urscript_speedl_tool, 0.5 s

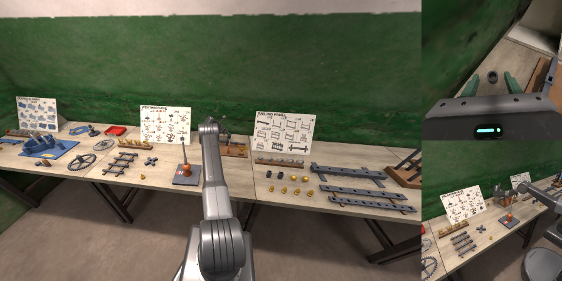R 143 673 981, 65 67 35, 48 -1 -88, 57. Base. Head 7 38. Camera 737, 0 61 79, 100 0 0

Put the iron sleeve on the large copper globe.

speedl(in_tool([-0.029, 0.002, 0.063, 0.03, -0.01, 0.00]), a=5)
rq_move(122)
set_base([0.000, 0.000, 0.000])
set_head([0.00, 0.00])
